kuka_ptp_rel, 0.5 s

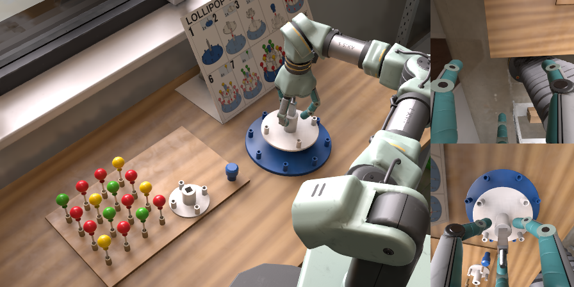R joints 110 108 -113 92 -129 105 -3, 229 -674 867, 0 0 -100, -71 70 0, 43, tips 0 -30 146, 26 15 147, -26 15 146. L joints 115 41 -90 113 -107 121 -58, 415 180 1103, 0 0 -100, 0 -100 0, 142, tips 0 82 147, 71 -41 147, -71 -41 147. Torso joints 340. Base. Camera 87 348 1887, 21 -64 -74, -95 -31 0

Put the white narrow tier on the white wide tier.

R: PTP_REL {A1 -1.23, A2 -3.41, A3 10.10, A4 7.07, A5 -4.76, A6 14.10, A7 0.48}
R: GRIP(44.6)
L: PTP_REL {A1 -0.03, A2 -0.07, A3 -0.03, A4 -0.09, A5 -0.02, A6 -0.01, A7 -0.02}
